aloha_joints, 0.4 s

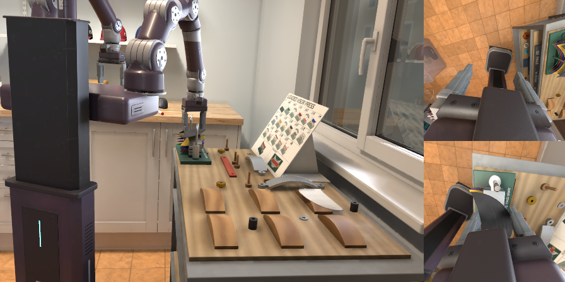R joints 5 33 30 95 5 18 -51, 454 -216 124, 6 2 -100, 66 -75 3, 66. L joints -10 10 18 111 0 41 10, 393 131 289, 0 0 -100, 0 -100 0, 94. Torso joints 849. Base. Camera -1035 -738 455, 93 27 -24, 30 -95 6
[-0.174, 0.170, 0.313, 1.936, -0.001, 0.723, 0.175, 1.00, 0.085, 0.584, 0.519, 1.654, 0.084, 0.322, -0.887, 0.70, 0.849, 0.000, 0.000, 0.000]

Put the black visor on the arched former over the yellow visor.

[-0.173, 0.171, 0.313, 1.936, -0.001, 0.723, 0.174, 1.00, 0.108, 0.571, 0.571, 1.639, 0.312, 0.280, -1.172, 0.60, 0.849, 0.000, 0.000, 0.000]
